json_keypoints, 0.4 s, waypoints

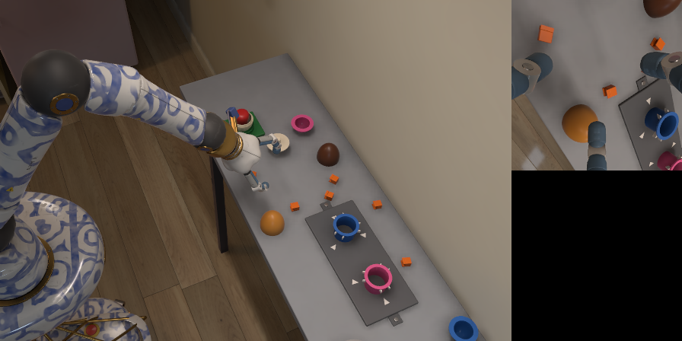R 601 148 121, 48 22 -85, 73 -64 25, 79, tips 0 -48 146, 41 24 147, -41 24 147. Base. Camera 410 -612 1181, 14 57 -81, 97 -23 0
{"arm": {"points": [543.8, 122.4, 223.4, 565.2, 179.9, 109.0, 637.4, 116.5, 133.5], "thumb": [0.0, -47.6, 146.3], "index": [41.3, 23.5, 146.6], "middle": [-41.1, 24.0, 146.6]}, "base": [0.0, 0.0, 0.000]}

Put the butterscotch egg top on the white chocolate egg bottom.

{"arm": {"points": [548.8, 36.2, 181.2, 596.3, 107.8, 83.7, 663.2, 43.3, 120.0], "thumb": [0.0, -47.8, 146.3], "index": [41.7, 23.5, 146.5], "middle": [-41.2, 24.1, 146.6]}, "base": [-0.1, 0.1, 0.000]}
